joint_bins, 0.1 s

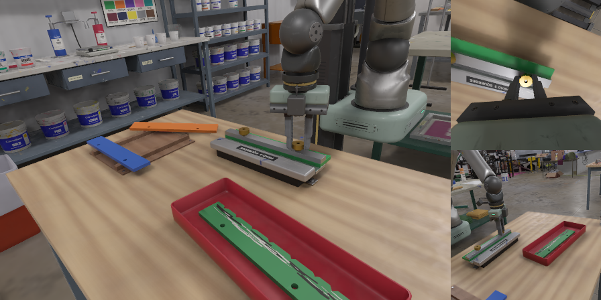R joints 71 25 -24 112 14 46 -36, 31 -465 66, 0 0 -100, 92 38 0, 25. Torso joints 335. Base. Camera 329 -962 341, -65 61 -44, 71 70 -9

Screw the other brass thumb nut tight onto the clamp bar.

119 130 117 128 134 130 168 0 128 128 128 128
